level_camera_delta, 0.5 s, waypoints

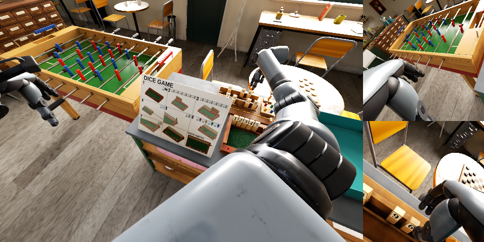R 448 530 652, -13 95 -28, 38 31 87, 34, tips 16 22 123, 26 72 124, 6 72 125, -13 40 67. L -363 271 244, 0 100 0, 56 0 -83, 96, tips 17 13 122, 29 -106 123, 6 -107 125, -18 -107 121. Base. Head -34 54. Camera 625, 0 81 59, 100 0 0

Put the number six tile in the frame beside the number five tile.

R500508499501499499500t500500500i500500500r500500500 L501499498 B500500500
